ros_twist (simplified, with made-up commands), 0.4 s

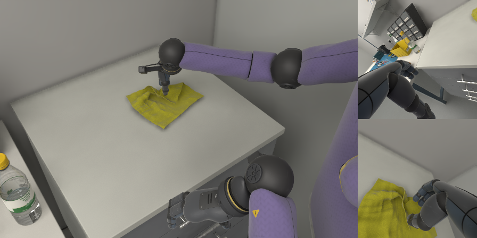R 541 -557 59, 0 3 -100, 20 -98 -3, 30, tips 17 17 105, 26 63 106, 7 63 106. L 407 -76 124, 0 0 -100, -100 0 0, 83, tips 17 11 104, 26 -92 107, 7 -92 107. Camera 414 266 725, 7 -71 -70, -99 -11 1

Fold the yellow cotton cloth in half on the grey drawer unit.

right_twist: {linear: {x: 0.002, y: 0.007, z: -0.030}, angular: {x: 0.01, y: 0.01, z: -0.38}}
right_gripper: {position: 0.031}
right_thumb: {thumb_x: 0.000, thumb_y: 0.000, thumb_z: 0.000}
right_index: {index_x: 0.000, index_y: 0.000, index_z: 0.000}
right_middle: {middle_x: 0.000, middle_y: 0.000, middle_z: 0.000}
left_twist: {linear: {x: 0.000, y: 0.000, z: 0.000}, angular: {x: 0.00, y: 0.00, z: 0.00}}
left_gripper: {position: 0.083}
left_thumb: {thumb_x: 0.000, thumb_y: 0.000, thumb_z: 0.000}
left_index: {index_x: 0.000, index_y: 0.000, index_z: 0.000}
left_middle: {middle_x: 0.000, middle_y: 0.000, middle_z: 0.000}
